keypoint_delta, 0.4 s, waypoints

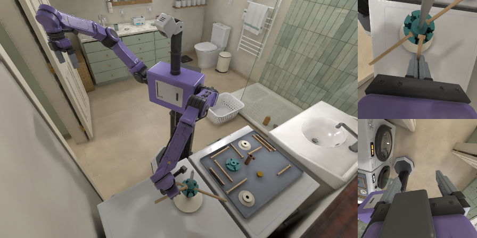R -545 441 833, 0 100 0, -88 0 48, 94. L 18 833 348, 28 95 14, 45 0 -89, 7. Base. Camera 1022, 3 70 71, 100 -4 0

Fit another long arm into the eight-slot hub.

R501500501 L491511506496500505503500493 B500500500
